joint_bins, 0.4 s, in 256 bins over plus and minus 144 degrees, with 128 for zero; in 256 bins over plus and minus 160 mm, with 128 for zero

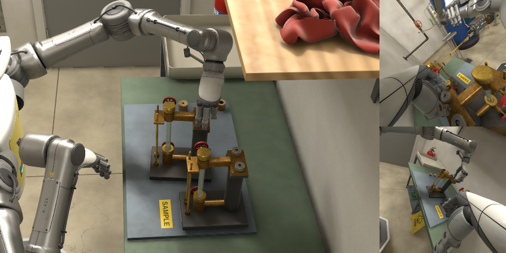R joints 43 89 15 132 -63 93 -153, 313 -261 297, 0 0 -100, 79 61 0, 104, tips 9 -10 133, 25 112 135, 7 113 135, -11 113 131. L joints 104 38 -72 67 134 -79 -52, 676 -2 256, 0 0 -100, 26 97 0, 36, tips 14 -26 134, 26 -77 135, 7 -79 135, -11 -45 69. Torso joints 631. Base. Camera 384 -1311 1472, 14 72 -68, 99 -14 5

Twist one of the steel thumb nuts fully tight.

128 128 128 128 128 128 128 255 128 128 128 128 128 128 128 128 128 128 128 128 134 136 116 145 121 149 159 85 128 128 128 128 128 128 128 129 127 128 129 129 128 128 128 128
